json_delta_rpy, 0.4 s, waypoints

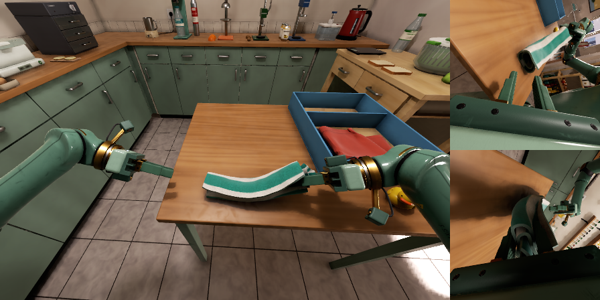R 444 -155 74, 11 88 -46, -59 43 68, 30. L 457 167 71, 4 -89 -45, -62 -37 69, 29. Base. Head 3 46. Camera 230 4 396, 70 4 -72, 5 -100 0

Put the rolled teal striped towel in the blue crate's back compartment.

{"right": {"position": {"x": 0.0, "y": -2.4, "z": 14.0}, "rotation": {"roll": -7.7, "pitch": -3.8, "yaw": 3.5}, "grip": 0.46}, "left": {"position": {"x": 1.2, "y": 1.3, "z": 12.6}, "rotation": {"roll": 7.4, "pitch": -4.1, "yaw": -3.4}, "grip": 0.44}, "base": {"forward": -0.2, "left": 0.0, "turn_left": 0.0}}
